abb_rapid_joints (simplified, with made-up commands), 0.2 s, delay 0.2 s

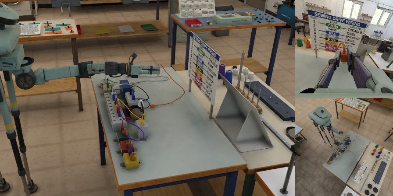R joints -12 91 68 84 -10 -81 102, 964 -245 300, 99 9 -13, 12 -97 20, 18. Torso joints 582. Base. Camera 638 -1905 1060, 15 86 -49, 99 -16 1
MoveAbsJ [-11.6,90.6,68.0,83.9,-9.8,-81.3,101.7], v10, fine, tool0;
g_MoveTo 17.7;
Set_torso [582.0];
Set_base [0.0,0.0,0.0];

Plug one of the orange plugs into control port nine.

MoveAbsJ [-11.6,90.6,68.0,83.8,-9.8,-81.1,101.7], v150, fine, tool0;
g_MoveTo 8.2;
Set_base [-43.5,-44.1,0.0];
